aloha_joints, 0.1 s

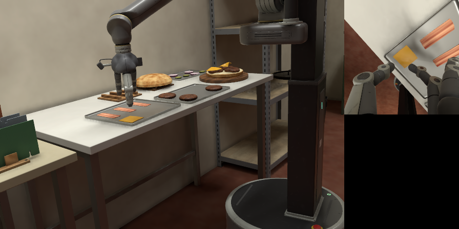R joints -72 68 -28 57 12 72 72, 428 623 941, -2 2 -100, 67 -74 -2, 35, tips 0 -30 176, 30 119 162, 0 28 178, -30 124 157. Torso joints 882. Base. Camera -424 1677 1252, 51 -81 -28, -86 -51 -8
[-1.256, 1.192, -0.489, 0.994, 0.203, 1.251, 1.265, 0.23, 0.000, -0.030, 0.176, 0.030, 0.119, 0.162, 0.000, 0.028, 0.178, -0.030, 0.124, 0.157, 0.882, 0.000, 0.000, 0.000]

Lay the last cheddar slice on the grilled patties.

[-1.253, 1.195, -0.483, 1.000, 0.212, 1.234, 1.262, 0.23, 0.000, -0.030, 0.176, 0.030, 0.124, 0.156, 0.000, 0.029, 0.178, -0.030, 0.123, 0.158, 0.882, 0.000, 0.000, 0.000]
